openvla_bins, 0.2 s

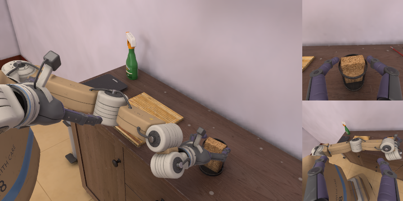R -168 1 546, 12 -4 99, 85 52 -8, 126, tips 0 -74 146, 0 74 147. L 201 136 878, 67 -12 73, 70 42 -58, 71, tips 0 44 146, 0 -43 147. Camera 729, 2 -82 -57

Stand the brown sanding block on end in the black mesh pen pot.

128 128 128 128 128 128 255 128 128 128 128 128 128 126 117 117 128 128 128 161 128 129 128 128 127 128
